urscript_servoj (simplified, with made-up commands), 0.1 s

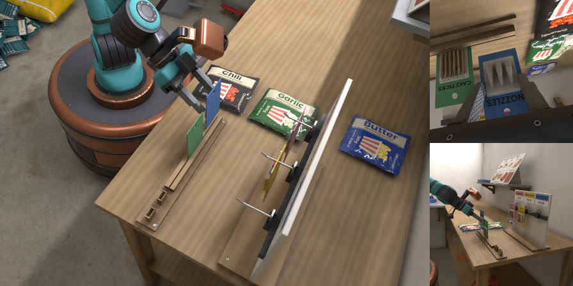R joints -15 -16 132 59 34 -80, 548 240 112, 48 63 -61, -79 61 0, 53. Camera 1066 125 730, -53 15 -83, 17 98 7
servoj([-0.2600, -0.2860, 2.2986, 1.0375, 0.5922, -1.3891])
rq_move(133)

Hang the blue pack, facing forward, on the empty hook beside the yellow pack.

servoj([-0.2913, -0.2586, 2.2240, 0.9782, 0.5893, -1.3018])
rq_move(139)
